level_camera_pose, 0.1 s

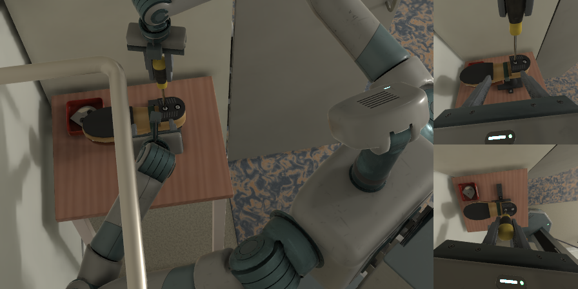R -127 1241 852, -1 100 0, 100 1 -10, 31. L -154 1368 776, -12 68 73, 99 0 16, 84. Base. Camera 1586, 1 88 47, 100 -1 0
R468810463499600500600501490031 L462842444488568573599500516084 B500500500

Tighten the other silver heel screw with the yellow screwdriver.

R468811463499600500579501439000
